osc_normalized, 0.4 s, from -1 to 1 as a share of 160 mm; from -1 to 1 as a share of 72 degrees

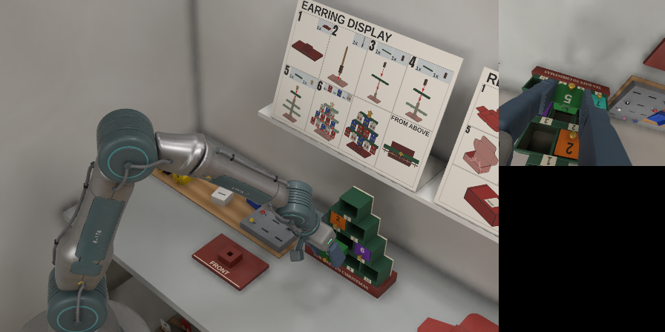R 529 -267 117, 46 1 -89, -1 100 0, 43. Base. Camera -416 -935 1277, 57 54 -62, 69 -72 0

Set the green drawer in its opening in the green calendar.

[0.162, -0.005, -0.008, -0.002, -0.002, 0.010, 0.11, 0.000, 0.000, 0.000]
